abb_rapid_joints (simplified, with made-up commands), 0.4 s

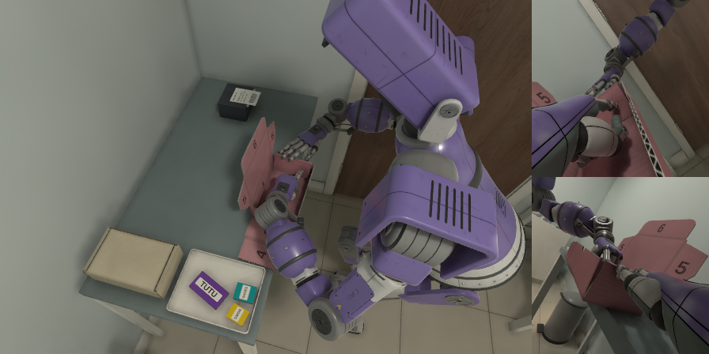R joints 5 31 10 102 106 -63 -84, 346 -205 728, 20 52 -83, 46 70 55, 34, tips 58 102 74, 28 145 95, 6 156 98, -20 145 97. L joints 39 22 -40 107 67 -60 -54, 348 -63 735, 1 -35 -94, -1 94 -35, 0, tips 33 -78 94, 33 -127 112, 5 -40 64, -10 -38 59. Torso joints 390. Base. Camera 236 501 1670, 18 -53 -83, -95 -32 -1
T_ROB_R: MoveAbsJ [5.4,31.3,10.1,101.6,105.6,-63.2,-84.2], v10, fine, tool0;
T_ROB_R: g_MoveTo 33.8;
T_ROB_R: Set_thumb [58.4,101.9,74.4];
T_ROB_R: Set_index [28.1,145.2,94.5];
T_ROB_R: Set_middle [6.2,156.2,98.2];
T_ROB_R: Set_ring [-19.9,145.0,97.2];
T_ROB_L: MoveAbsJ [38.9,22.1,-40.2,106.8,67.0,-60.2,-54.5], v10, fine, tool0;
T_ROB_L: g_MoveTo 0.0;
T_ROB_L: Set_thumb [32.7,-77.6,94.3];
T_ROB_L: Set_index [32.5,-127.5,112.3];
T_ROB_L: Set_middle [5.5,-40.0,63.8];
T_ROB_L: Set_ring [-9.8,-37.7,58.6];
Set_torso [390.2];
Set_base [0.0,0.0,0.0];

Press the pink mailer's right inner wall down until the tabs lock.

T_ROB_R: MoveAbsJ [6.2,29.0,8.9,98.6,105.5,-62.8,-87.1], v30, fine, tool0;
T_ROB_R: g_MoveTo 16.2;
T_ROB_R: Set_thumb [57.2,103.0,73.7];
T_ROB_R: Set_index [24.0,129.1,110.7];
T_ROB_R: Set_middle [0.0,142.5,113.0];
T_ROB_R: Set_ring [-17.0,136.8,105.1];
T_ROB_L: MoveAbsJ [41.2,20.1,-41.8,104.5,67.1,-61.5,-55.0], v30, fine, tool0;
T_ROB_L: Set_thumb [32.6,-77.7,94.0];
T_ROB_L: Set_index [31.2,-125.4,112.0];
T_ROB_L: Set_middle [5.5,-40.0,63.7];
T_ROB_L: Set_ring [-9.8,-37.8,58.5];
Set_base [0.1,0.0,0.0];
